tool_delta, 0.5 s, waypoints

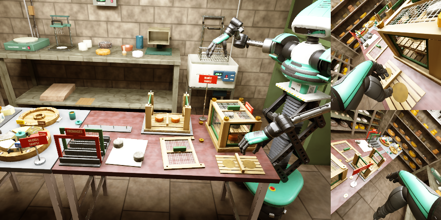R 351 355 1447, 0 100 0, -97 0 -24, 96, tips 15 -12 123, 21 106 124, 4 106 125, -13 107 122, -28 104 102. L 433 674 871, 1 100 6, 96 1 -27, 32, tips 15 -23 124, 21 -70 126, 4 -70 125, -13 -71 122, -28 -73 109. Base. Camera 766, 2 47 88, 100 -3 0

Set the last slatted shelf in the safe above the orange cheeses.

R500500500500500500500 L485469538500500486499t500500500i500499500m500500500r500500500l500499500 B500500500
